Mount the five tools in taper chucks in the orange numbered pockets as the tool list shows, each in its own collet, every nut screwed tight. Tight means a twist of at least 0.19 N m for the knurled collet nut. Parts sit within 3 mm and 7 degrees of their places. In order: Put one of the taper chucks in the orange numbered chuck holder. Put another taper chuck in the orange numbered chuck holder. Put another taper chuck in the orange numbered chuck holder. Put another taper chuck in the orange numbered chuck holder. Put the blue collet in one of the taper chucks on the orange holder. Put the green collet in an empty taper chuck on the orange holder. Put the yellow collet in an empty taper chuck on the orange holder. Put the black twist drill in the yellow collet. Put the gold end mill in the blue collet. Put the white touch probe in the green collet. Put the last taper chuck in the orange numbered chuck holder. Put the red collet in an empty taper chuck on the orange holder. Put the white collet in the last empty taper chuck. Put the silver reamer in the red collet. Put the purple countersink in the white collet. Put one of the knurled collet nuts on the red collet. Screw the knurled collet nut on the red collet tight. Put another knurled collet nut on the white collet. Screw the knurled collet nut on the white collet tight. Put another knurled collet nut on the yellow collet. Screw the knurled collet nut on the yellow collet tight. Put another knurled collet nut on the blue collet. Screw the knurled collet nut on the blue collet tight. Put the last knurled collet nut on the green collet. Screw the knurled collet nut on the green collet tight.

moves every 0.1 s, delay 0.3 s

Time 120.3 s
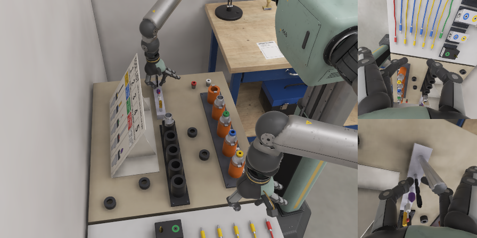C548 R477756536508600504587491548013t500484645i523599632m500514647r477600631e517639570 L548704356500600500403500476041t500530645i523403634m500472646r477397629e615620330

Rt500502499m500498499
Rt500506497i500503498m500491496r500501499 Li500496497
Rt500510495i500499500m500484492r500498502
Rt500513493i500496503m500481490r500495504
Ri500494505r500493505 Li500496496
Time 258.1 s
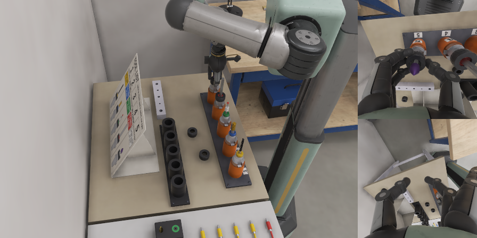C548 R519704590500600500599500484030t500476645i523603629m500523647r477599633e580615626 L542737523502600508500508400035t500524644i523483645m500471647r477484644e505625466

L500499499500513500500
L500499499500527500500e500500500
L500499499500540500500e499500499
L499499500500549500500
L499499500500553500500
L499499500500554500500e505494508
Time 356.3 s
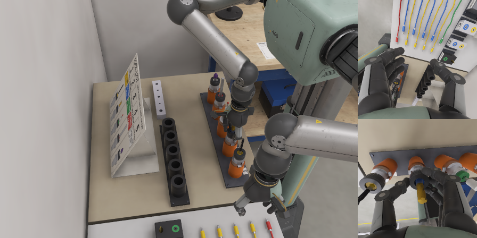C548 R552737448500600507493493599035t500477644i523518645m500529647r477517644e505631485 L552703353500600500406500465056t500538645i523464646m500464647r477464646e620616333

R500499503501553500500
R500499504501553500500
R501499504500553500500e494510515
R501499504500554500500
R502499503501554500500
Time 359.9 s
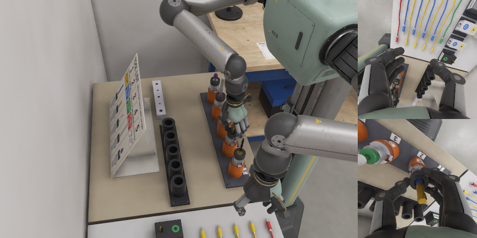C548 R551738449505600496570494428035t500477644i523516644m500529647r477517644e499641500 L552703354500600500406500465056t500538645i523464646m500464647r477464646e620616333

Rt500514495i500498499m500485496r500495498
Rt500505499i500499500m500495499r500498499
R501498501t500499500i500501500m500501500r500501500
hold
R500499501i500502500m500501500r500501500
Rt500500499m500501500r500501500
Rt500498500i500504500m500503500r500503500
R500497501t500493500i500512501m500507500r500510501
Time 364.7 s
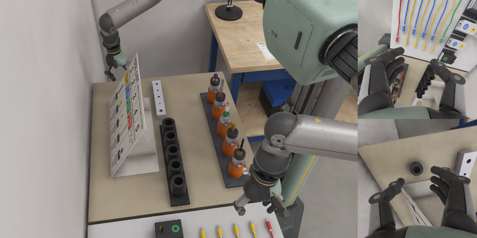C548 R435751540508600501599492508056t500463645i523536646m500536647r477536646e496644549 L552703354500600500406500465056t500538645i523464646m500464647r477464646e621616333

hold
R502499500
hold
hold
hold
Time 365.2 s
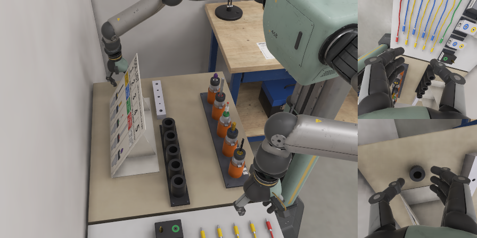C548 R435757540508600501599492508056t500463645i523536646m500536647r477536646e496649546 L552703354500600500406500465056t500538645i523464646m500464647r477464646e621616333

hold
hold
R502498500
hold
R502499500
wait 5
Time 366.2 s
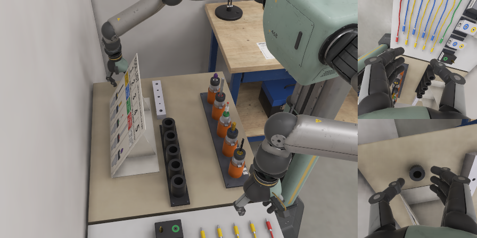C548 R435757540508600501599492508056t500463645i523536646m500536647r477536646e496649546 L552703354500600500406500465056t500538645i523464646m500464647r477464646e621616333

R503505501
R504512501t500501500i500498500m500498500r500498500
R503516501t500502500i500499500r500499500
R503516502t500509499i500496499m500496499r500496499
R502513501t500502500i500498500m500497500r500498500
R502509501t500504500i500495500m500495500r500495500
Rt500505501i500492501m500492501r500492501
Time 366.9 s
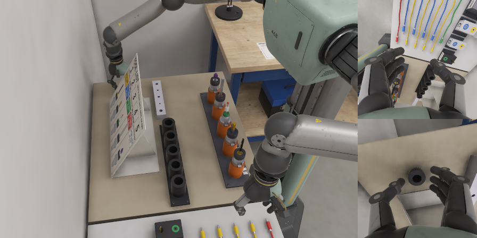C548 R436764540508600501599492508052t500465645i523535646m500535647r477534646e497654543 L552703354500600500406500465056t500538645i523464646m500464647r477464646e621616333

Rt500509500i500489500m500490500r500489500
Rt500511500i500488500m500488500r500488500
Rt500502500i500499500m500499500r500499500
Rt500509497i500499499m500495498r500499499
Rt500517494i500496498m500490496r500496498
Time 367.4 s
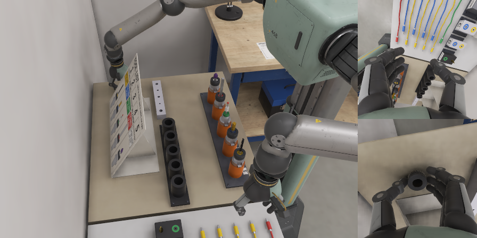C548 R436766540508600501599492508038t500471645i523525647m500527647r477525647e497656541 L552703354500600500406500465056t500538645i523464646m500464647r477464646e621616333

Rt500521492i500493497m500487496r500493497
R502499500t500520493i500491498m500482496r500491498
Rm500478494r500492498
Ri500495499m500476494r500492498
R502497501t500518494
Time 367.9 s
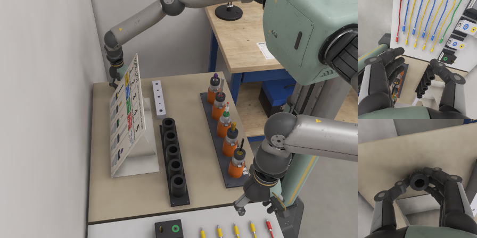C548 R436766540508600501599492508035t500477643i523519644m500530647r477520645e497656541 L552703354500600500406500465056t500538645i523464646m500464647r477464646e621616333

R502487501
R502475500
R502466500
R502462501
R502460501
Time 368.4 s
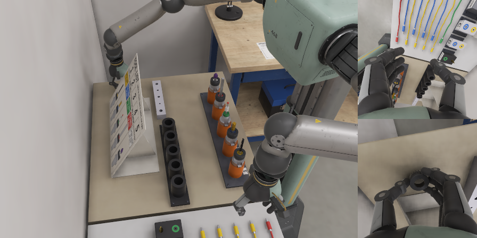C548 R436763540508600501599492508035t500477644i523516644m500529647r477518645e497654543 L552703354500600500406500465056t500538645i523464646m500464647r477464646e621616333

R501460500
R501461500
R501460500
R502460500
R502461500
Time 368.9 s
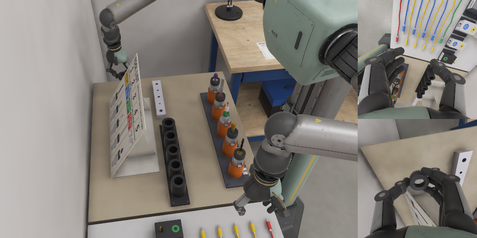C548 R436742540507600501599493508035t500476644i523516644m500529647r477518645e497639554 L552703354500600500406500465056t500538645i523464646m500464647r477464646e621616333

R501461500
R501461500
R502460500
R504460498500499500500e502475498
R512463493500494500500e506470503
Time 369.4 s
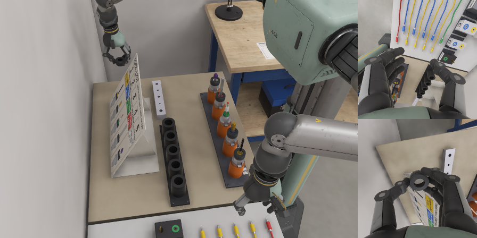C548 R436721541507600501599493508035t500476644i523516644m500529647r477518645e498627559 L552703354500600500406500465056t500538645i523464646m500464647r477464646e621616333

R523465487500490500500e509473509
R534468482500485499500e512475513
R541470477500481499500e513474512
R546473474500480499500e514472509
R547477473500479499500e512478507
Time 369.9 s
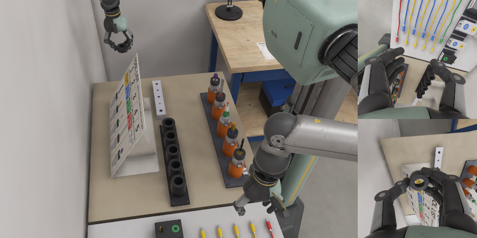C548 R443701536507600502598493519035t500476644i523516644m500529647r477518645e502613564 L552703354500600500406500465056t500538645i523464646m500464647r477464646e621616333

R548480472500478499500e511480504
R548483472500478499500e510478499
R549486472500478499500e507481496
R549489471500477499500e504486495
R549493471500477499500e500490492
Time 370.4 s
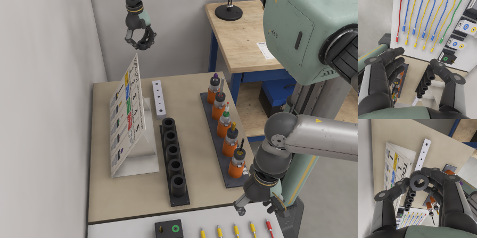C548 R467689522506600505583492555035t500476644i523516644m500529647r477518645e510600571 L552703354500600500406500465056t500538645i523464646m500464647r477464646e620616333

R550497471500477499500e498491488
R550502471499477499500e496491483
R549505471499477499500
R549509471500477499500
R549513472500478499500
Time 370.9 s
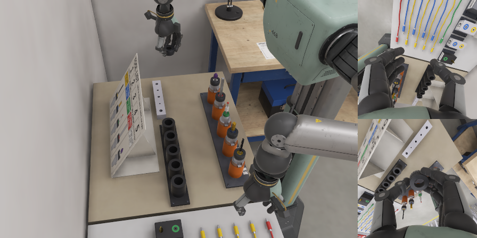C548 R496686504503600508549491587035t500476644i523516644m500529647r477518645e513591566 L552703354500600500406500465056t500538645i523464646m500464647r477464646e620616333

R549516472500478498500
R547519473499478499500
R547523473499479499500
R546524474500480499500
R544526476500480499500
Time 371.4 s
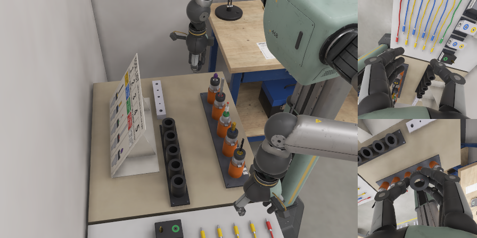C548 R520692490501599510512490599035t500476644i523516644m500529647r477518645e508588551 L552703354500600500406500465056t500538645i523464646m500464647r477464646e620616333

R541527478499481499500
R534525482499485499500
R527523487499489500500
R517520493499493500500m500477493r500495499
R508516498499496500500
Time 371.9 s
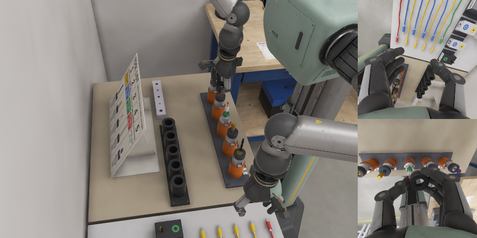C548 R543707476498599510475489596035t500476644i523516644m500529647r477518645e503594517 L552703353500600500406500465056t500538645i523464646m500464647r477464646e620616333

R503508500
hold
hold
hold
hold
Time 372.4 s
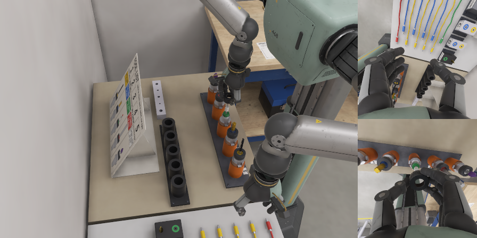C548 R549715472496599509466490593035t500476644i523516644m500529647r477518645e503602501 L552703354500600500406500465056t500538645i523464646m500464647r477464646e620616333

hold
hold
R499500503
hold
hold
hold
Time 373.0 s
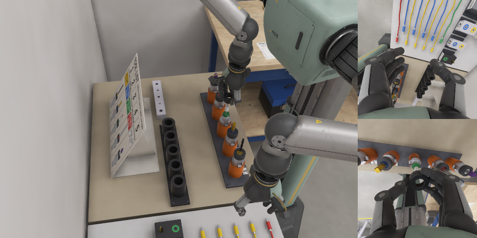C548 R549715472496599509466490593035t500476644i523516644m500529647r477518645e503602501 L552703353500600500406500465056t500538645i523464646m500464647r477464646e620616333

R501506501
R501515501
R501522501500500501500
R501526501
R501525501500500501500e500519487
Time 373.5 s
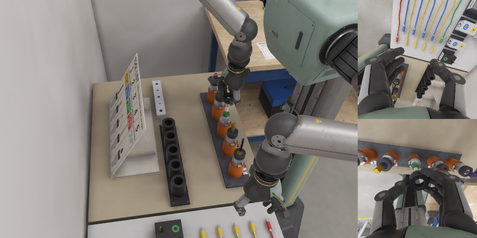C548 R548717473496599509466490593035t500476644i523516644m500529647r477518645e503603501 L552703354500600500406500465056t500538645i523464646m500464647r477464646e620616333

R501521502500500501500
R501515502500500501500
R501510502
R501504501
hold
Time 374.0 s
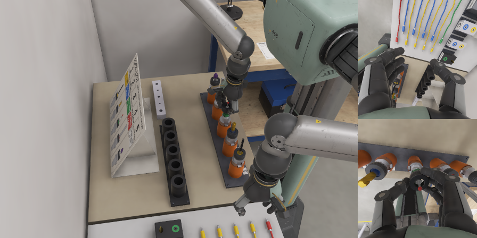C548 R548730472495599510466489593035t500476644i523516644m500529647r477518645e502614495 L552703353500600500406500465056t500538645i523464646m500464647r477464646e620616333

hold
hold
hold
R501504501
R501509500
R501509500499500501500t500518494i500498500m500476492r500494498
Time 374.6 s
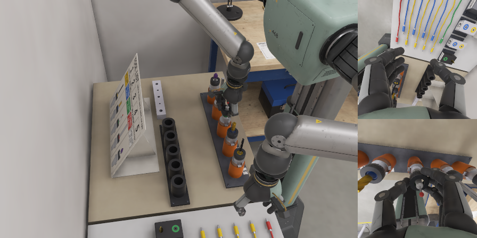C548 R548733472494599510466489593035t500476644i523516644m500529647r477518645e502617493 L552703354500600500406500465056t500538645i523464646m500464647r477464646e620616333

R500507501
R501504502500500500500
hold
hold
R500500501500513500500
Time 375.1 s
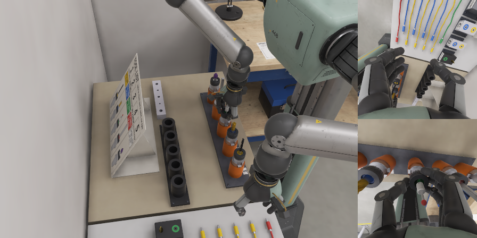C548 R548737472494599510466489593035t500476644i523516645m500528647r477518645e502620492 L552703353500600500406500465056t500538645i523464646m500464647r477464646e620616333

R500500501500527500500
R499500501500540500500
R498500501501549500500e492507518
R498500502501554500500
R498500502500554500500
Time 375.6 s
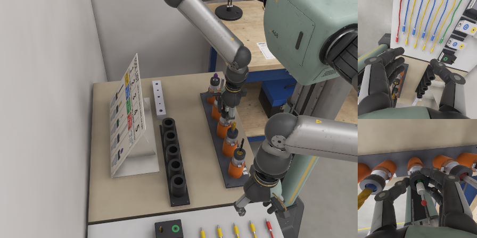C548 R548737472497599511492489599035t500476644i523516645m500528647r477518645e501621494 L552703354500600500406500465056t500538645i523464646m500464647r477464646e620616333

R499500502500554500500e491509526
R499500503501554500500
R499500503501554500500
R500500503501554500500e495510525
R500500504501554500500
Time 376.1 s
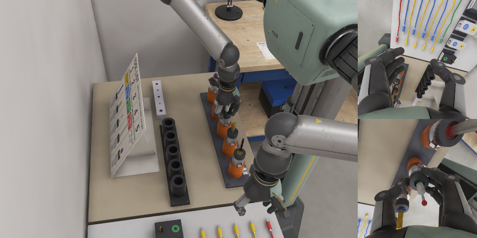C548 R547737473507599508580489559035t500476644i523516645m500529647r477518645e496626507 L552703354500600500406500465056t500538645i523464646m500464647r477464646e620616333

R501500504500554500500
R501500503500554500500e498509520
R501500503501555499500
R502500503501554499500
R502500503500554500500e500507507
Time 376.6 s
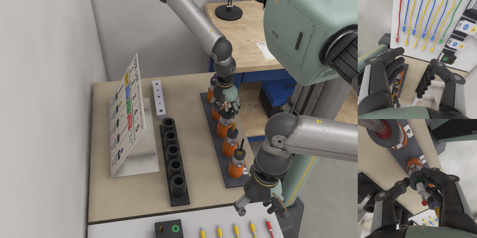C548 R547737474511599498592489462035t500476644i523516645m500529647r477518645e493632520 L552703354500600500406500465056t500538645i523464646m500464647r477464646e620616333

R503500502500554500500
R503500502501552500500t500513496i500498499m500482495r500496499
R502500501501542500500t500505499i500499500m500494499r500499500
R502500501500528500500t500499500i500501500m500501500r500501500
R501500502499515500500
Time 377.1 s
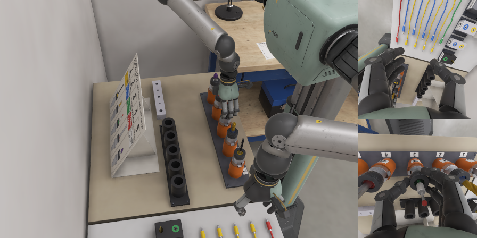C548 R548737474504599489514489402035t500476644i523516645m500529647r477518645e493636525 L552703354500600500406500465056t500538645i523464646m500464647r477464646e620616333

Rt500499500i500502500m500501500r500501500
R501500502500501499500i500502500r500501500
R501500501t500497500i500504500m500502500r500503500
R500500501500500500500t500492500i500511501m500506500r500510501
Rt500489500i500518501m500508499r500516501
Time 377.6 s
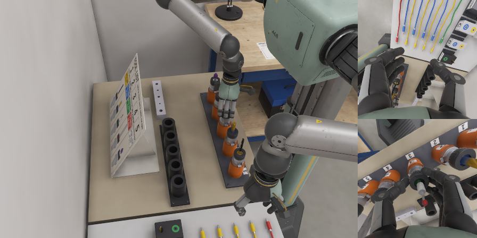C548 R549737474500599488478489403039t500474645i523517645m500531647r477519645e493638522 L552703354500600500406500465056t500538645i523464646m500464647r477464646e620616333

Rt500493500i500517501m500505499r500512501
Ri500508500m500501499r500506500
Ri500502500m500498500
R501499500501493501500m500497500e500495494
R501498497503481502500m500497500
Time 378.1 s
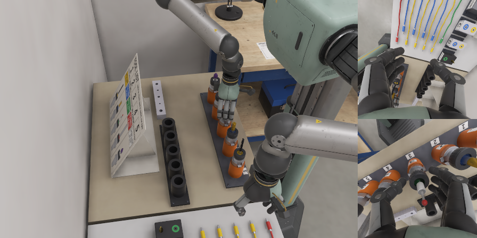C548 R548737474500599489478489403054t500466645i523534646m500538647r477533646e493638522 L552703354500600500406500465056t500538645i523464646m500464647r477464646e620616333

R500498496503468502500
R500498499502456501500m500498500e499492498
R500499502500448500500
R500499502499445500500e499493504
R500499502499446500500
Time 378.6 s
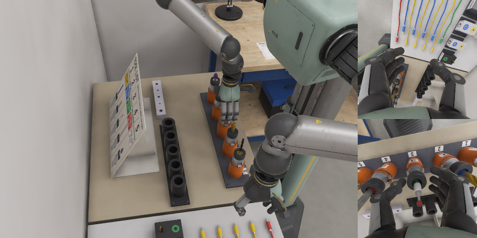C548 R548737473501600493514493401051t500465645i523534646m500535647r477533646e494636518 L552703353500600500406500465056t500538645i523464646m500464647r477464646e620616333

R501500501499445500500e500491494
R501500501499446500500
R501500501499446500500
R501500501499446500500
R501499502499445500500e504491484
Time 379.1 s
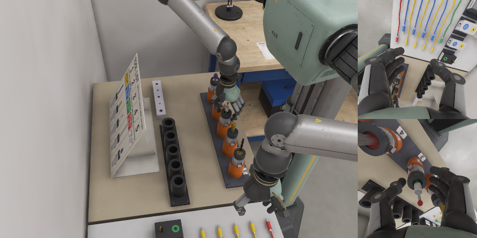C548 R548737473507600498592493462050t500465645i523534646m500534647r477533646e494632517 L552703354500600500406500465056t500538645i523464646m500464647r477464646e620616333

R500499502499446501500
R500499501499446501500
R501500501499446500500e505491483
R501500501499446500500
R500499501499446500500
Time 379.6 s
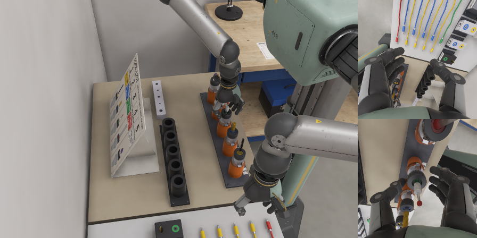C548 R548737473505600504580493559050t500465645i523534646m500534647r477533646e495628510 L552703354500600500406500465056t500538645i523464646m500464647r477464646e620616333

R501500502500445500500
R501500502499445500500e508490483
R500499501499447500500
R501499501499446500500
R501499502499445500500
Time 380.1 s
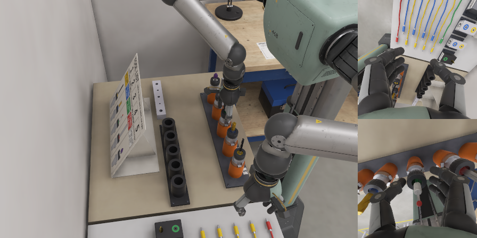C548 R548737473499600508490492599050t500465645i523534646m500534647r477533646e498623501 L552703354500600500406500465056t500538645i523464646m500464647r477464646e620616333

R501500502499446500500
R501500501499447500500e502493497
R501499501499446500500
R501499501499446500500
R501500502499453500500t500503500i500497500m500497500r500497500
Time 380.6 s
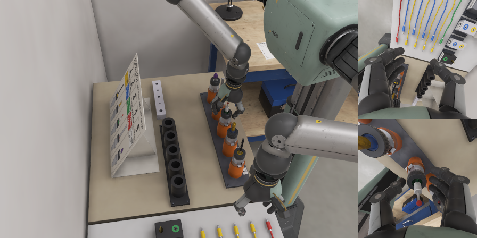C548 R548737473494600503409493542050t500465645i523534646m500534647r477533646e501619495 L552703354500600500406500465056t500538645i523464646m500464647r477464646e620616333

R502500502499465500500t500507500i500494500m500493500r500494500e500496502
R503499502500478500500t500510500i500491500m500490500r500490500
R502499502500491500500t500512500i500489500m500488500r500489500
Rt500511500i500489500m500499500r500489500
Rt500502499i500501500m500497499r500501500
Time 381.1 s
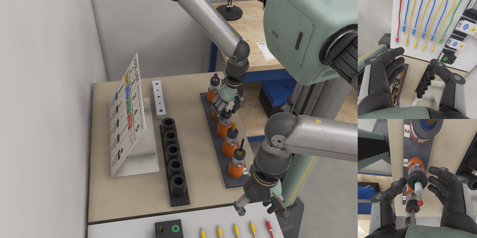C548 R548737473493600497408493461044t500469645i523531646m500530647r477530646e501617496 L552703354500600500406500465056t500538645i523464646m500464647r477464646e620616333

Rt500510496i500500499m500492497r500499499
R500501501500507500500t500517493i500497498m500485496r500496498
R501501501500519500500t500520492i500493498m500485496r500493497
R501500500500533500500t500521492i500492498m500483496r500492498
R501500500501545500500i500494499m500481496
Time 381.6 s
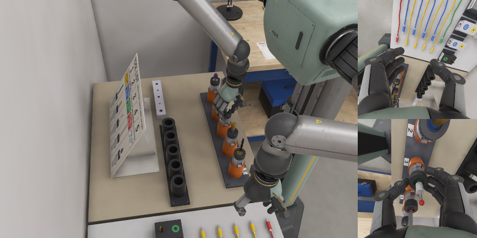C548 R549737473494600497409493458036t500475645i523524646m500529647r477522646e501616495 L552703354500600500406500465056t500538645i523464646m500464647r477464646e620616333

R500500500501551500500m500480495r500495499
R499500500501554500500m500479495e499504501
R499500500500555500500
R499500501500555500500
R499500501501555500500
